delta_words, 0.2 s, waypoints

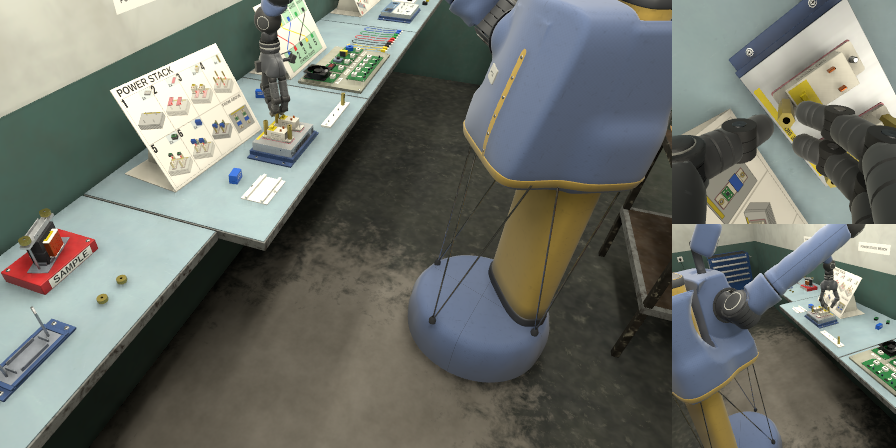R -179 649 1375, 1 100 0, 52 -1 -85, 17, tips 0 -20 177, 15 19 178, -15 19 178. Base. Camera 1579, 2 63 77, 100 -3 0

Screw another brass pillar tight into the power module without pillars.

R right 1 near 2 ccw 27 close 1t500499500i500500500m500500500 B500500500
